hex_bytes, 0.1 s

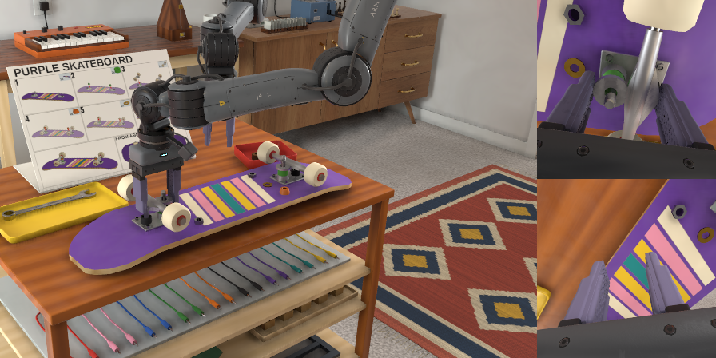R -90 531 1413, 0 100 0, 100 0 -6, 40. L -197 584 1194, 0 100 0, -75 0 -66, 64. Base. Camera 1411, 2 40 91, 100 -4 0

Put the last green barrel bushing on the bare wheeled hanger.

8008008008008008009357FF80481E807806802296800800800
